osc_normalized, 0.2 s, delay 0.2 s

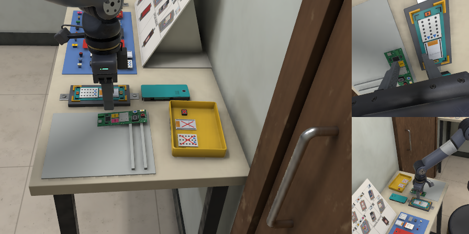R 541 -125 39, 3 -4 -100, 79 62 0, 50. Base. Camera 29 -555 531, 69 35 -63, 51 -86 8

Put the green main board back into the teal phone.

[-0.006, -0.054, -0.029, -0.006, -0.007, 0.000, 0.09, 0.000, 0.000, 0.000]
